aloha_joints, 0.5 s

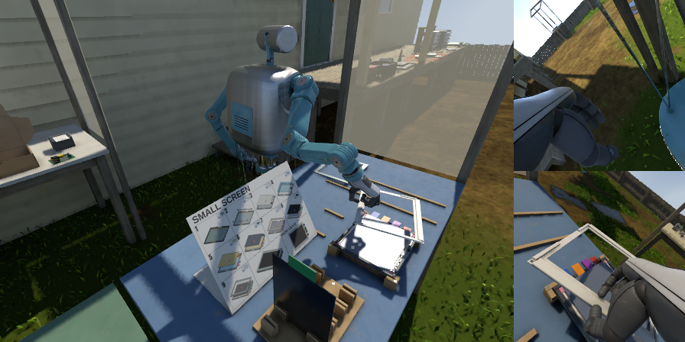R joints -46 21 110 74 64 -86 -27, -157 -695 974, 8 18 -98, 40 -91 -13, 7, tips 17 31 107, 18 62 108, 6 45 63. L joints -34 32 -34 82 -87 -19 113, 90 255 614, 0 0 -100, -98 21 0, 40, tips 15 -19 125, 21 -75 125, 4 -75 126. Torso joints 379. Base. Camera -891 -1034 1552, 54 68 -50, 77 -64 -4
[-0.598, 0.554, -0.590, 1.430, -1.512, -0.337, 1.978, 0.42, 0.015, -0.019, 0.125, 0.021, -0.075, 0.125, 0.004, -0.075, 0.126, -0.799, 0.371, 1.918, 1.299, 1.117, -1.498, -0.468, 0.08, 0.017, 0.031, 0.107, 0.018, 0.062, 0.108, 0.006, 0.045, 0.063, 0.379, 0.000, 0.000, 0.000]

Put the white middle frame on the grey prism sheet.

[-0.598, 0.554, -0.589, 1.430, -1.511, -0.336, 1.977, 0.42, 0.015, -0.019, 0.124, 0.021, -0.074, 0.125, 0.004, -0.075, 0.125, -0.732, 0.306, 1.915, 1.266, 0.969, -1.337, -0.283, 0.00, 0.017, 0.033, 0.104, 0.019, 0.054, 0.105, 0.006, 0.045, 0.063, 0.379, 0.000, 0.000, 0.000]
